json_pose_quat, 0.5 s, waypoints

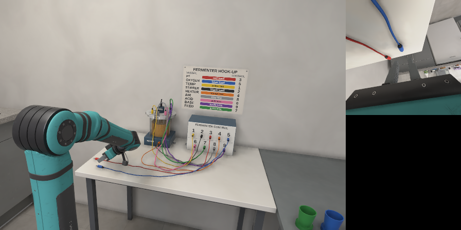R 550 220 58, -1 79 -61, -100 -1 0, 25. Camera -336 -468 652, 91 30 -30, 33 -94 4
{"arm": {"position": [0.550, 0.220, 0.058], "rotation": [0.307, -0.639, 0.631, 0.314], "gripper": 0.025}}

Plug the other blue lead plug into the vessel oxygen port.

{"arm": {"position": [0.549, 0.221, 0.016], "rotation": [0.306, -0.640, 0.632, 0.313]}}
